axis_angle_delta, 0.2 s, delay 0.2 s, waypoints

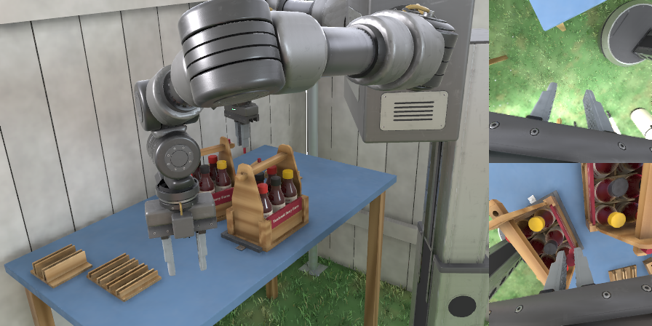R 413 -292 271, 0 0 -100, 66 -75 0, 13. L 449 360 281, -1 0 -100, -95 -30 1, 42. Base. Camera 264 1042 741, 10 -92 -37, -99 -9 -5

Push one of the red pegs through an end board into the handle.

right position: 0.1 10.0 3.0; rotation: 0.05 0.08 1.00 5.5; gripper: 0.0
left position: -0.1 0.1 0.0; rotation: -0.95 -0.32 0.05 0.1
